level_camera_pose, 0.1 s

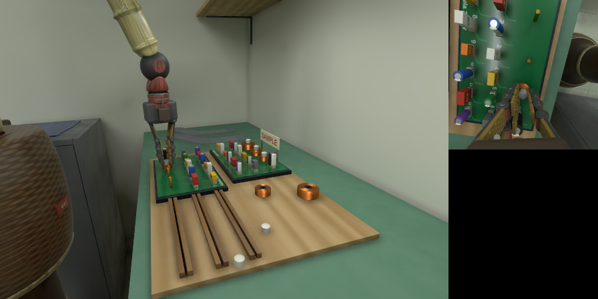R -198 261 734, 0 100 0, -88 0 -48, 15. Camera 325, -1 31 95, 100 4 0
R451565433500600500412500452015

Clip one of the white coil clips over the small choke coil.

R451566433500600500412500452030
